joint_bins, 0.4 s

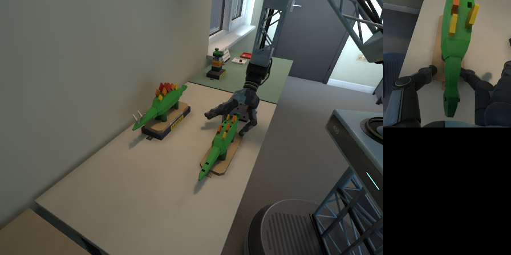R joints 24 42 -27 128 68 65 -91, 475 -186 44, 28 63 -72, 94 -32 9, 43, tips 0 -36 176, 30 125 157, 0 30 178, -30 125 156. Torso joints 480. Base. Camera 586 510 569, 8 -79 -61, -99 -12 2

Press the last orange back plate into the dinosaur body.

129 130 129 128 129 127 127 43 128 133 128 128 128 128 128 122 128 128 128 128 128 128 128 128
